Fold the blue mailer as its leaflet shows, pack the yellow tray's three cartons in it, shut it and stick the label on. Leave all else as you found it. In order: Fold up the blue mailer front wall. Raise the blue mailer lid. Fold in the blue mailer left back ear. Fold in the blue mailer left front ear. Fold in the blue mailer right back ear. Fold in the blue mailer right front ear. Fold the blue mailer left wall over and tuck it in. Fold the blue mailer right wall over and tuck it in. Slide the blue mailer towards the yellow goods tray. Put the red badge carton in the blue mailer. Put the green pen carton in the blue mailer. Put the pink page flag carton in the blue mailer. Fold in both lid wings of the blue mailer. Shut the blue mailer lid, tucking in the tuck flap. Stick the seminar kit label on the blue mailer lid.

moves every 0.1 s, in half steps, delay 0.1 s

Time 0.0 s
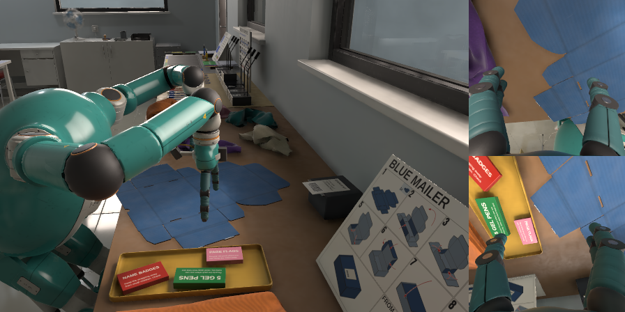C522 R486611457500600501504499600126t500425646i512574647m488574647e444566395 L467618571500600501496501400126t500575645i512426647m488426647e436573637

hold
R500496500 L500496500
R500486500e504504500 L500488500e502500498
R500474500e504500502 L500476500e504494500
R500466500e502488502 L500466500e502482498
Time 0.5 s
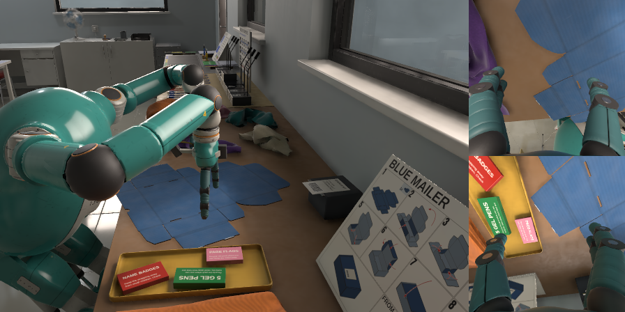C522 R486608457500600501504499600126t500425646i512574647m488574647e445566395 L467615571501600501496501400126t500575645i512426647m488426647e436572637

R500456500500500498500e504482504 L500456500500500498500e502480496
R500450500e503478506 L500450500e502476496
R500458500e501474506 L500458500e502474496
R500468500e500476504 L500468500e502476498
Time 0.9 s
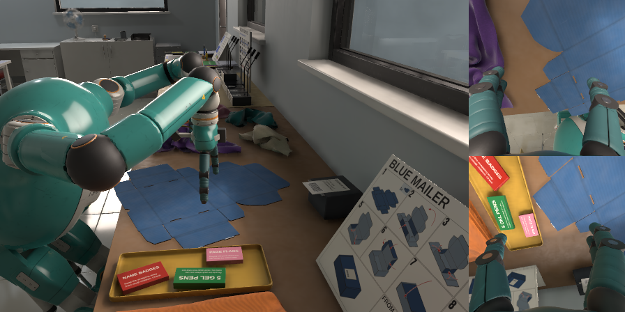C522 R486598457501600501504499600126t500425646i512574647m488574647e445561396 L466605571502600501496501400126t500575645i512426647m488426647e437567636

R500466500e500474504 L500468500e500472500
R500468500e498474504 L500468500e496474498
R500468500e498474504 L500468500e498474498
R500458500e497464506 L500458500e498464496
